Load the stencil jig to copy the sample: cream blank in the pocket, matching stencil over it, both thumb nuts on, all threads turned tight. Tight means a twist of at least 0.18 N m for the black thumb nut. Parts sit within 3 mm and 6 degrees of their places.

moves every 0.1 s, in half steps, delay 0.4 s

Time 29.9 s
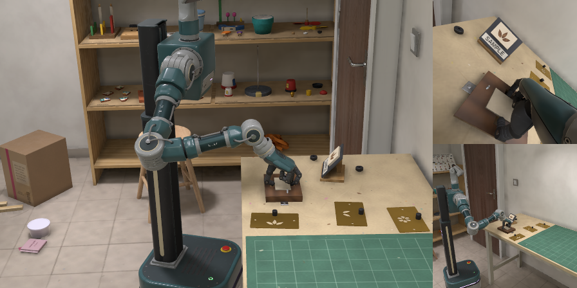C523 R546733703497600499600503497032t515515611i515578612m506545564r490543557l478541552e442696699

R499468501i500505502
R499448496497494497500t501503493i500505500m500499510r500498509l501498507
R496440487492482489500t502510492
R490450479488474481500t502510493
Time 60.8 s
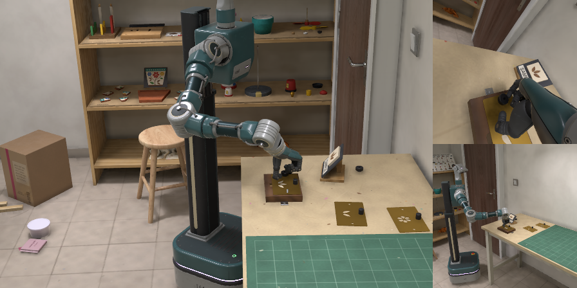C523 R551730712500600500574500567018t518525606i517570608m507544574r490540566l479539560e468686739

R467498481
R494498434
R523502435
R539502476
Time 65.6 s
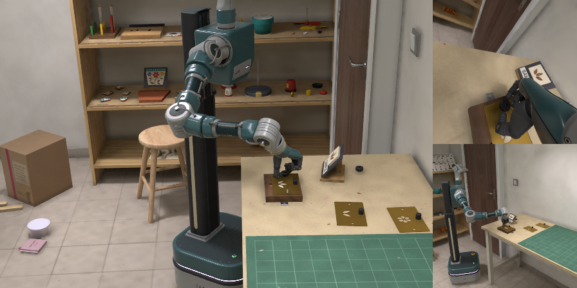C523 R549731717500600500574500567018t517524606i517570608m507544574r490540566l479539560e464686740

R500500504500510500500t500497500i500499500
R499500502500512500500t500505498i501493497m500500498r500500499l500500499
R497500501500526500500t502515494i503487492m500500497r500500497l500500497
R497500501500542500500t502520491i504482489m500500497
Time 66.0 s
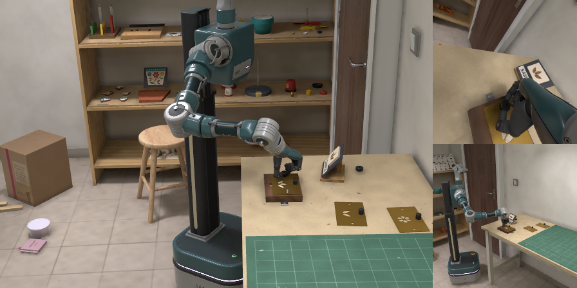C523 R549731717500600500578500563012t517527606i518565608m507544574r490540566l479539560e462685740

R497500501499560502500m500500497r500500497
R497500501499574502500t504520491i504480489m500500497r500500497l501501497
R497500501497582501500m500500497
R497500501498580499500t505520490m500500497r500500497
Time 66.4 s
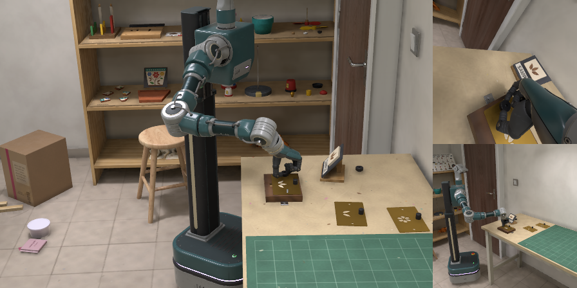C523 R549731717500600500587500549011t516528606i518564608m507544572r490540563l479539557e458684740

R499500502500562500500m500500497r500501497l500500498
R500500504501542498500
R500498504500530500500m500500497r500501498l500500498
R500498504498528499500
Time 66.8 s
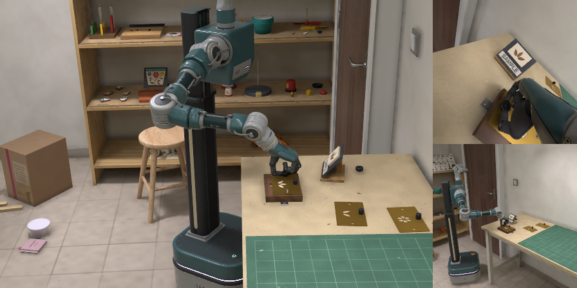C523 R549731717499600500600501499010t514529606i518563608m507544568r490540560l479540554e448675741

R501498503500498500500t509518491m500500497r499501498l500501499
hold
hold
Rt509518491m500501499r500502499l500501499
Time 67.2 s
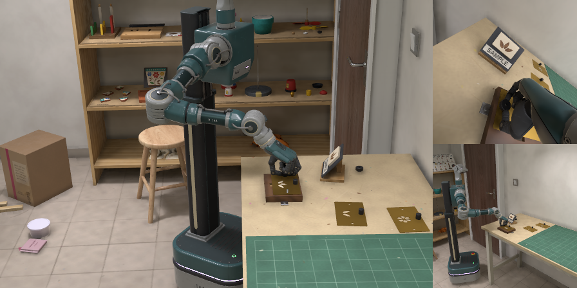C523 R549731717499600500597501475009t511530606i518563608m507544565r490541558l479540552e446673742

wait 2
R500498504499512497500
R500498504499522497500
R500498504498520499500
hold
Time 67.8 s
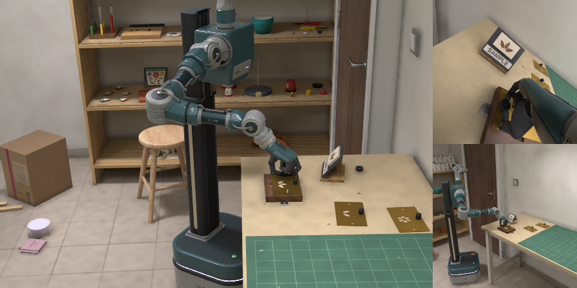C523 R549731716499600500598501481009t513530606i518563608m507545562r490543556l478542551e447673741

hold
hold
R501498503500502500500t505511495i502489494
Rt500501500i500499500
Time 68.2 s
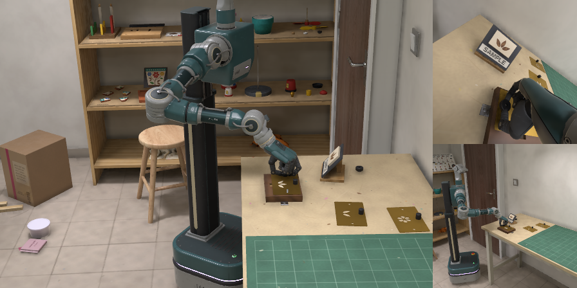C523 R549731717500600500596500471009t514530606i518563608m507545562r490543556l478542551e446672742

Rt500499500i500501500
R499498502t500498500i500501500
Rt501497500i500501499
Rt501497501i500502500
Rt501492499i499508499m500499504r500499502l500499501
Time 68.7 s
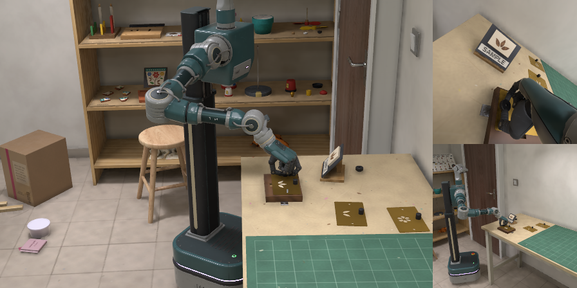C523 R549731717500600500596500471010t513530607i518564608m507545562r490543556l478542551e446672742

Rt502493499i499509499m500498507r500498506l501498505
Rt502496499i499506499m500498508r500499504l500499504
Rt502500500i499501500m500500506r500497504l500499503
Ri500499501m500501505r500498504l500500502
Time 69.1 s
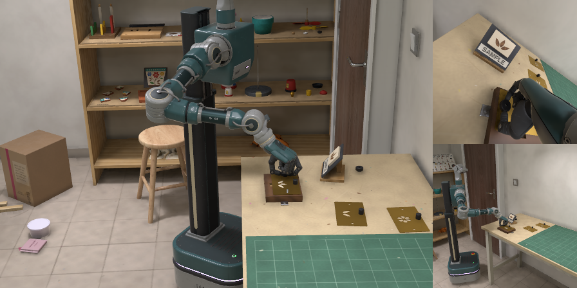C523 R549731717500600500595500470016t513525607i517567608m507545563r490543556l478541551e446672742

hold
Rt501500500l501500502
Rr500500502
R501486503l500500502
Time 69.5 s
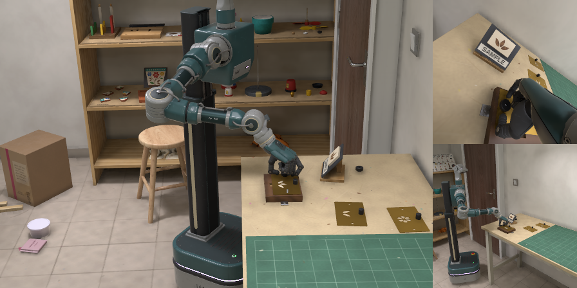C523 R549731717500600500595500470022t516521606i517573607m507543572r490540562l478540555e446672742

R502464504m500500501r500501501l500500502
R519444506496504500500t500498500i500501499r500501501
R552436514488512497500
R582440517481518496500i500501500l501499501
R601444517479524497500
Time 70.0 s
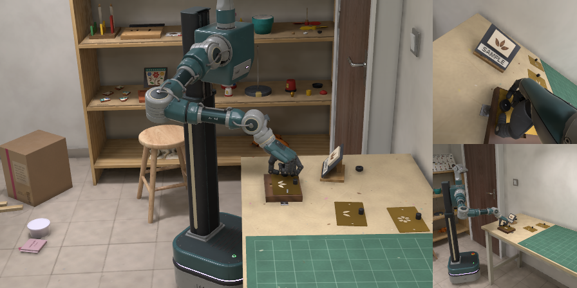C523 R549730717500600500595500470022t517521606i517573608m507544574r490539565l478540558e446671741

R608448516480530498500
R610448517483534502500
R609452519488536505500
R609456519489538507500
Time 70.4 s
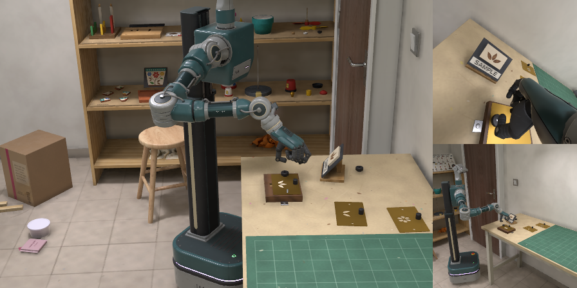C523 R560718718501600492592496462024t517520606i517574607m507544574r490540566l479539560e458683740

R605466521490538510500
R598476526488536514500
R589490530488536516500
R579502531488534521500
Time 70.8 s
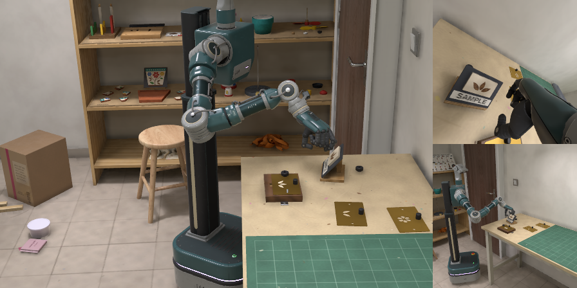C523 R582708720497598482581492442024t517520606i517574608m507544574r490540566l479539560e490692740

R571516534490530526500
R561528538489528528500
R555536541488526530500
R550542542485524530500
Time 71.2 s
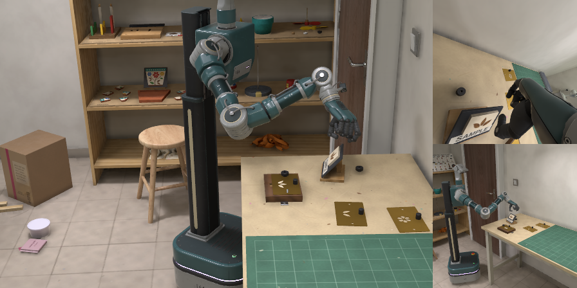C523 R601703725482596478564494424024t517520606i517574608m507544574r490540566l479539560e519689748

R538556538486520529500
R519578527490516522500
R499586513492510514500
R487576502
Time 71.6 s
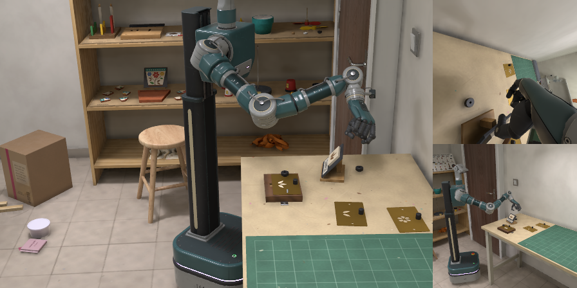C523 R612709732459588477549500413024t517520606i517574608m507544574r490540566l479539560e541684761

R487548499
R489522498501500498500
R497504501
hold
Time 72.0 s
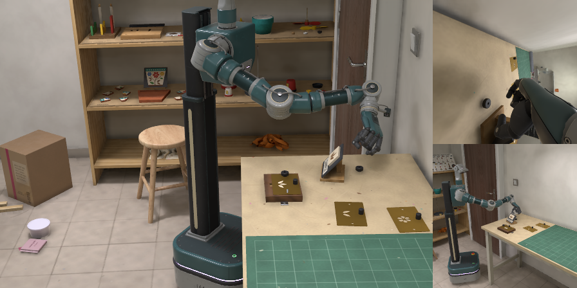C523 R615723736445580476540500408024t517520606i517574608m507544574r490540566l479539560e548686771

hold
R499514497499500502500
R500530493t500502500i500498500
R495536493i500498499m500500499
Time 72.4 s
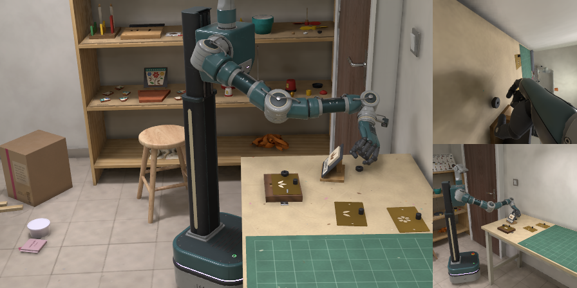C523 R614728735445580476539500408024t517520606i517574608m507544574r490540566l479539560e547688771

R493530496t500501500i500498500m499500500
R494518499t500504500i500495500
R496508500t500504500
Ri501495500
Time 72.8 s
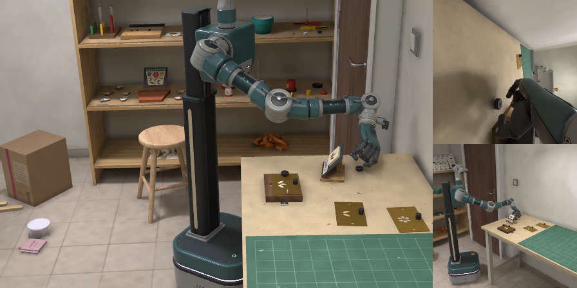C523 R614732734444580476539500408023t517520606i517573608m507544574r490540566l479539560e547689772

Rt501503500i501495500
Ri501495500
Rt500502500i500495500
Rt500503500i500495500
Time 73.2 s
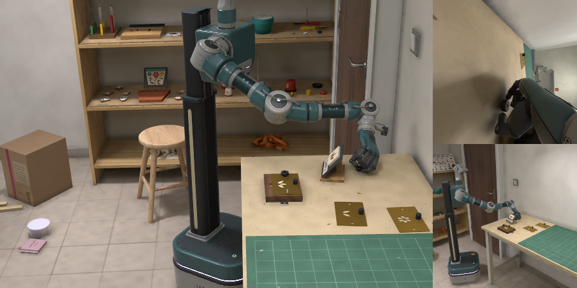C523 R613735733445580476539500408017t517524606i517568608m506544574r490540566l479539560e546690772

Rt500500499i500498499
Rt500503498i501496497m501500498r500500498l500501498
Rt500506497i501494496m501500497r500500497l500500497
Rt500507498i501493497l501500497
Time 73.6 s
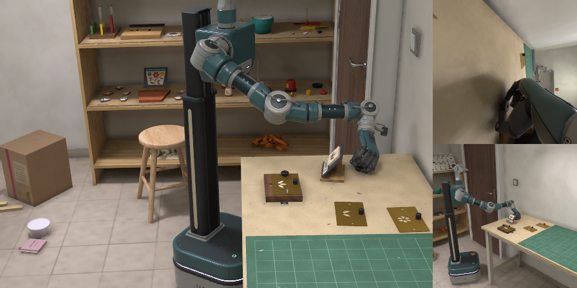C523 R613735733445580476539500408013t517526606i518564608m506544574r490540566l479539560e546690772

Rt500507498i501492497m500500497r500500497l501500497
Rt501507498m500500497r500500497
Rm500500497l500500498
Rm500500497r500500497l500500498
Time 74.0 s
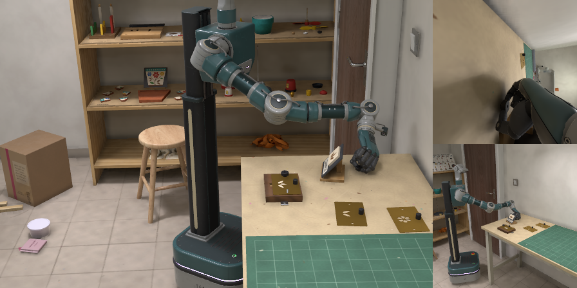C523 R613735733445580476539500408011t517528606i518563607m507544572r490540564l479539558e546690772

hold
Rt500506497m500500497r500501497l500501498
hold
Rm500500497r500501498l500501498
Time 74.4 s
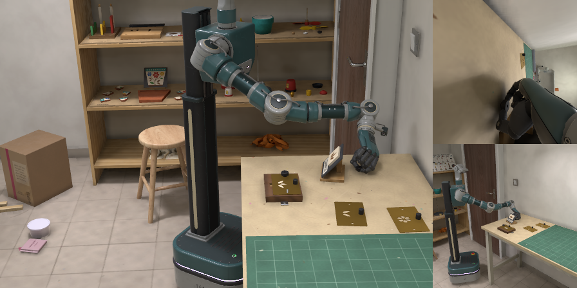C523 R613735733445580476539500408010t518528607i518563608m507544568r490540561l479539555e546690772

R501486503
R508464507500498500500
R513438498501492498500m500501499r499501499l500501499e505470482
R510416483504484498500
R501412462505474496500
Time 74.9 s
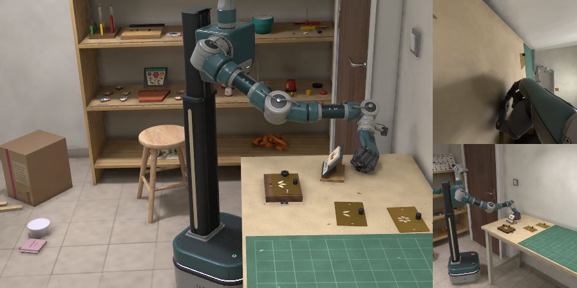C523 R613735733445580476539500408010t518529607i518563608m507544564r491541557l479540552e546690772

R495420449507466492500m500501499r500502499
R488430440507462492500
R483434437507462492500
R475444439504462493500
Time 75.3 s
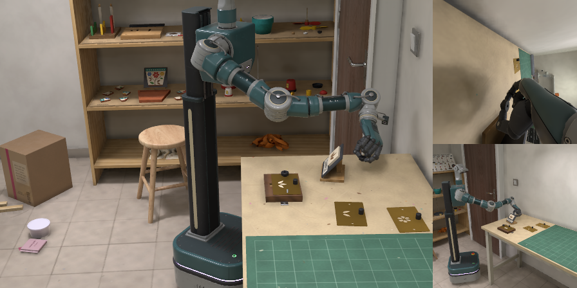C523 R616720730449581472549501413011t518529607i518563608m507545563r490542557l478541551e544684765

R461458443504462493500
R443476447503460495500e402502437
R427488451500460496500
R414500453499460497500
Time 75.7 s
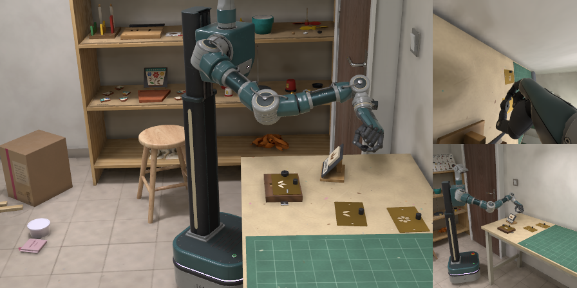C523 R613708717461585463570501428011t518529607i518563608m507545562r490543556l478542551e532682752

R405506452499460497500
R398512453497462498500
R394518455496464500500
R393522457495466501500
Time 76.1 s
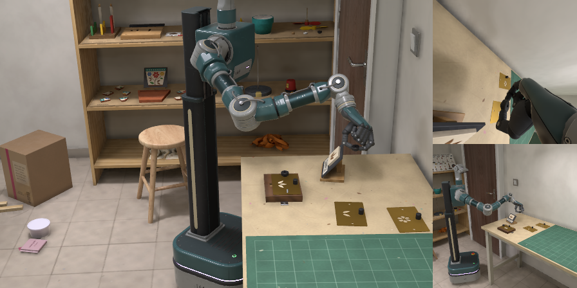C523 R600705706475586455587499450011t518529607i518563608m507545562r490543556l478542551e510683741

R392524459495468501500
R392526463493470500500
R393530466493470500500
R397538471493472500500
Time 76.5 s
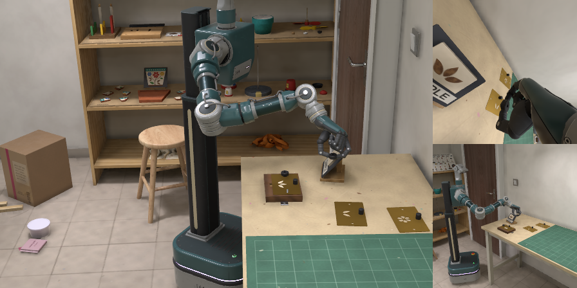C523 R580708696488584447597498474011t518529607i518563608m507545562r490543556l478542551e481682735

R401546476495476501500
R424552484495484501500
R456550493497490501500
R484540500
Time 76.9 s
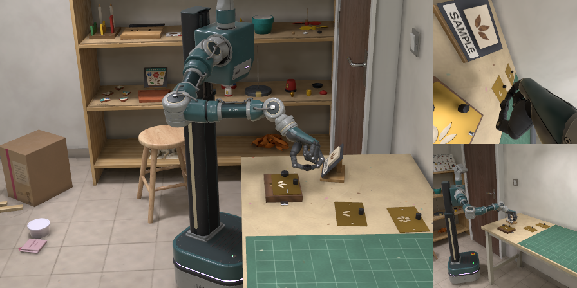C523 R559715689499581441600498495011t518529607i518563608m507545562r490543556l478542551e456671737

R495520501
hold
hold
hold
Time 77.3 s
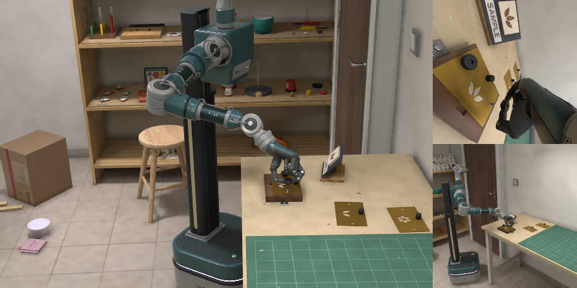C523 R549725686503580440600499504011t518529607i518563608m507545562r490543556l478541551e448665739

R501498503499500502500
R502502504500500504500
R501506505499500509500
R501508505502500508500
R500508504501500505500
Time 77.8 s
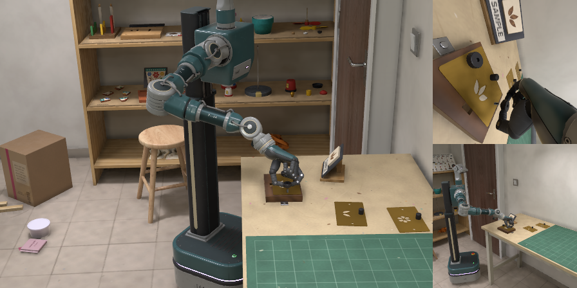C523 R548725686503580440600499504011t518529607i518563608m507545562r490543556l478541551e448665739

R500508504
R498510503
R498508503
R498508503
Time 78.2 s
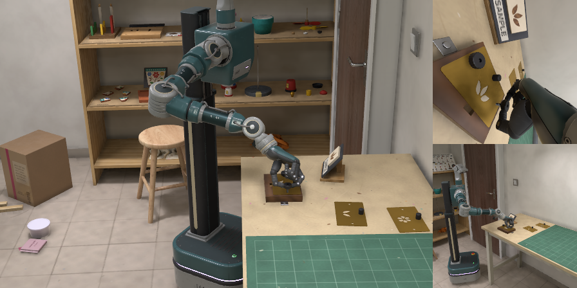C523 R549727686499580440600504504011t518529607i518563608m507545562r490543556l478542551e449667739

R501504503t499506496i501492497
R501504503
R499498502
hold
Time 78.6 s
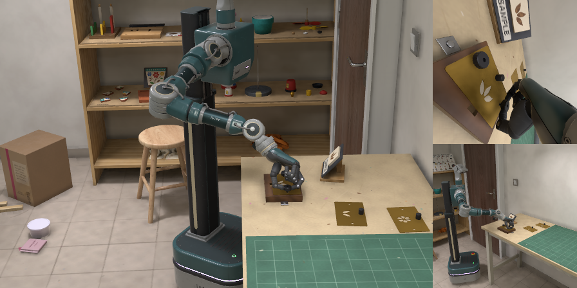C523 R548729687499580440600504504011t518529607i518564608m507545562r490543556l478541551e450668739

hold
hold
hold
hold
R499498502513500501500t500505498i501494498
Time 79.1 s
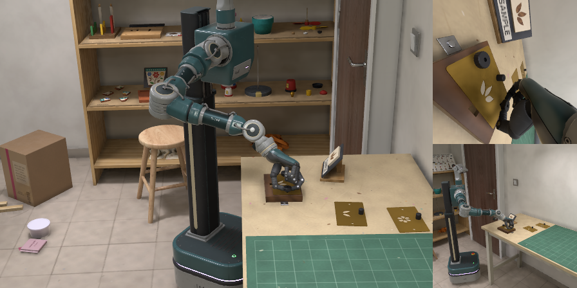C523 R548729687499580440600504504011t517529606i518564608m507545562r490543556l478541551e450668739

R499496502528502500500t500502499i501498499
R499496502535502499500t500499500i500501500
R499496502537500500500t500498500
R499496502537500500500t499497500i499501500
R499496502538500499500t499497500i499502500
R499496497536500498500t499496500i499504500
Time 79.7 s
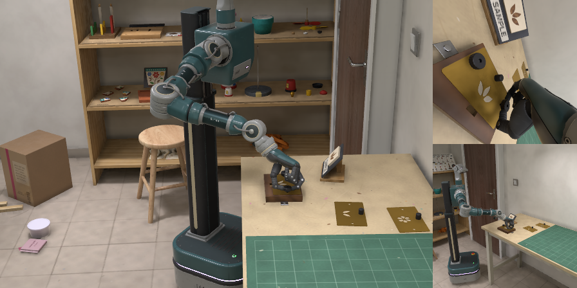C523 R548729687499588453600504503012t518529607i518565608m507545562r490543556l478541551e451668738

R501496491536500498500t500498500i500504499
R502498480537500500500m500499502r500499501l500499501
R504500477535500499500i500501500m500499505r500499502l501498503
R512498491523500500500m500499506r500498506l501498505
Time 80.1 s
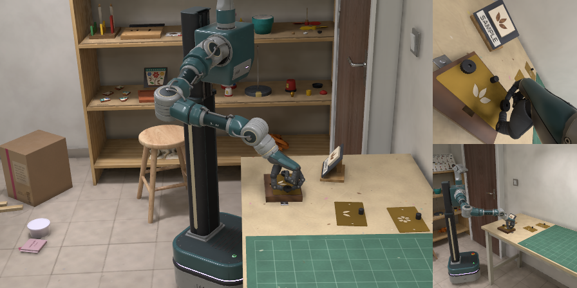C523 R548729687499597477600502504017t517525607i517568608m507545562r490543556l478542551e455670737

R520498514i500499500m500500506r500499504l500499504
R520498546m500500506r500497504
R511500566m500499505r500498503l500500502
R485500551t504502499r500499503
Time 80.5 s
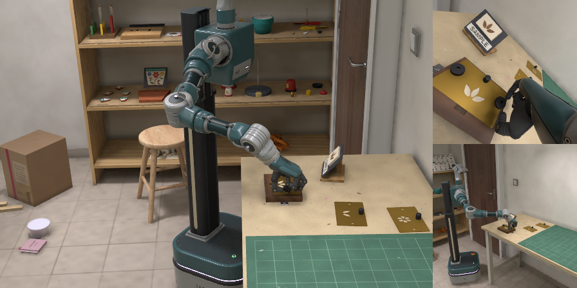C523 R549730684500600499600500505019t517524607i517570608m507544567r490542558l479540553e465676736

R461498508t504504498r500500502l501500502
R452498454t501502499m500500501r500500502
R472500436r500500502l500500502
R513500457t499500500r500501501
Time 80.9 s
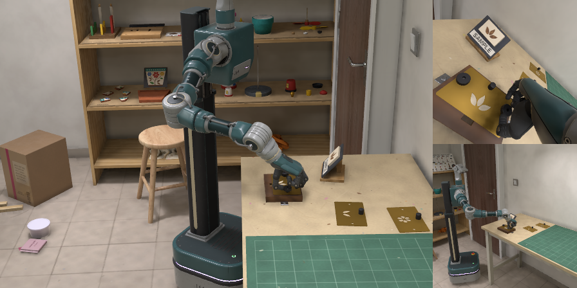C523 R550730693500600500600500505018t516523607i517569608m507543573r490539563l478539557e460674736

R544502500i500495499r500501501
R547498550e508500498
R524496571
R486494549
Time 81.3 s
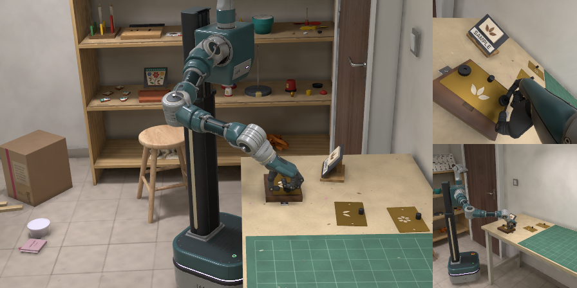C523 R546730684500600500600500505017t517525606i517571608m507543574r490540565l478539559e463675736

R458496508t504504498
R452498454i500501500
R473500434t501500500
R514502455i500497499
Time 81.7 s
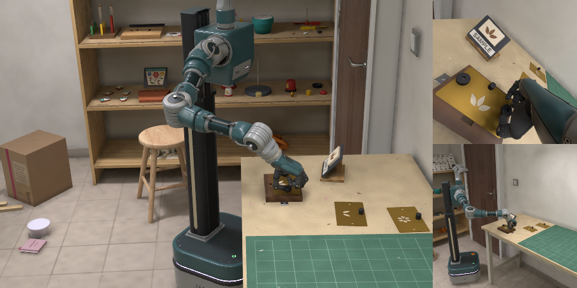C523 R550730693500600500600500505018t516523607i517569608m507543574r490540566l478539559e460674736

R544502500t499499501i500494499
R549498551i500498499
R524496571
R485498551i500501500
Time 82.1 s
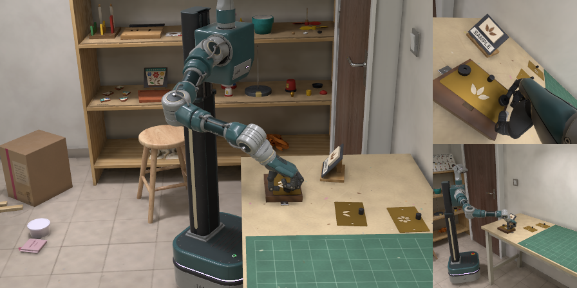C523 R546730683500600500600500505018t518525606i517571608m507543574r490540566l478539559e463675736

R458498508t504504498
R452498454t501502499
R472500436
R515502458
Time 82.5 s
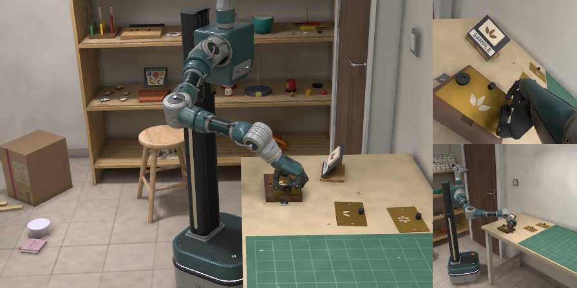C523 R550730693500600500600500505018t516523607i517569607m507543574r490540566l478539559e460674736

R544500500i500494499
R549498551t500499500i500498500e508500498
R525496570
R485496551t502503499
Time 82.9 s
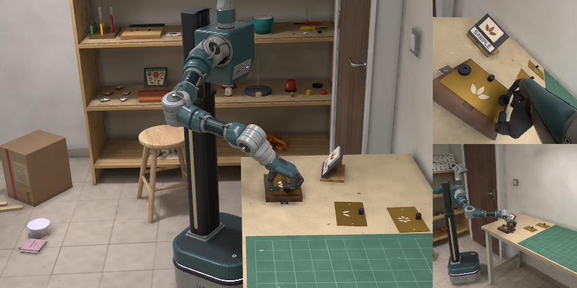C523 R546730684500600500600500505017t517525606i517571608m507543574r490540566l478539559e463675736

R458498509t503504498
R452498454
R475500435t500501500
R513500457t499500500
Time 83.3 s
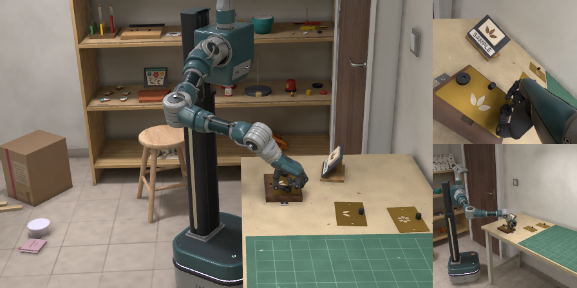C523 R550730693500600500600500505018t517523607i517569608m507543574r490540566l478539559e460674736

R543502502i500495498
R547498550t500499500i500499499
R525496570
R485496551
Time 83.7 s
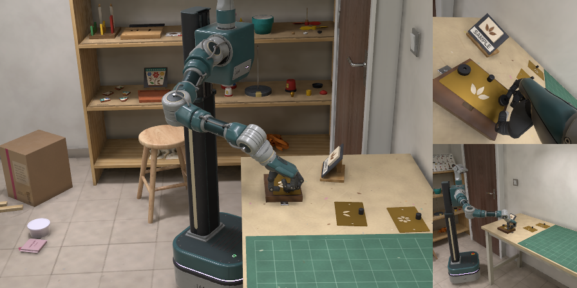C523 R546730684500600500600500505017t517525606i517570608m507543574r490540566l478539559e463675736

R460498509t503503499
R452498454
R473500434
R513500457i500497500
